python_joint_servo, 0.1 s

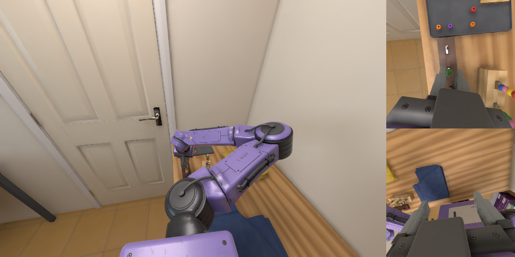R joints 148 2 83 62 88 145 -170, 355 47 496, 0 0 -100, 0 -100 0, 94. L joints 109 17 -87 137 129 -78 -61, 70 607 99, 7 37 -93, 98 -20 0, 22. Torso joints 699. Base. Head 84 33. Camera 60 89 636, 9 83 -55, 99 -10 0
right.servo_j([2.587, 0.038, 1.451, 1.090, 1.532, 2.533, -2.967])
right.gripper.move(0.094)
left.servo_j([1.903, 0.302, -1.515, 2.397, 2.257, -1.367, -1.068])
left.gripper.move(0.022)
torso.move(0.699)
base.move(0.000, 0.000, 0.000)
head.move(1.466, 0.577)

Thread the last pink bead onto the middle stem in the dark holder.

right.servo_j([2.588, 0.034, 1.449, 1.085, 1.531, 2.535, -2.971])
left.servo_j([1.923, 0.283, -1.635, 2.313, 2.132, -1.421, -0.922])
